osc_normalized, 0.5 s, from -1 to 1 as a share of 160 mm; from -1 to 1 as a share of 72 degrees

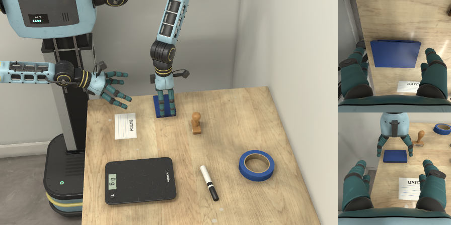R 332 245 103, -5 88 -47, 100 6 0, 112, tips 19 -67 131, 19 66 131, -19 66 131, -19 -67 131. L 325 388 34, 0 0 -100, 100 6 0, 112, tips 19 70 129, 19 -70 129, -19 -70 129, -19 70 128. Camera 1584 308 1179, -72 5 -69, 9 100 -2

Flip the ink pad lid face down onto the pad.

[0.000, 0.000, 0.000, 0.000, 0.000, 0.000, -1.00, 0.000, 0.000, 0.000, 0.000, 0.000, 0.000, 0.000, 0.000, 0.000, 0.000, 0.000, 0.000, -0.002, -0.002, -0.106, 0.000, 0.000, 0.000, -1.00, 0.000, 0.000, 0.000, 0.000, 0.000, 0.000, 0.000, 0.000, 0.000, 0.000, 0.000, 0.000]
